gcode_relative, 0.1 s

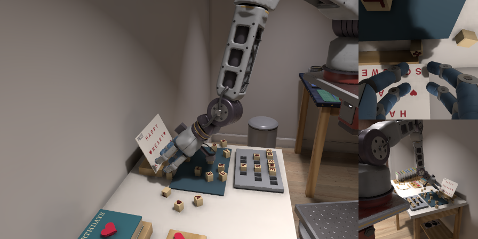R 850 196 67, 68 -22 -69, 31 95 0, 26, tips 19 -21 146, 18 21 146, -18 21 147, -18 -20 146. Base. Camera 800 862 491, 0 -92 -40, -100 3 -6

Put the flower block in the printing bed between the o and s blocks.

G91 G1 X-0.3 Y-0.2 Z-6.1 A0.0 B0.0 C-0.2 S26.7
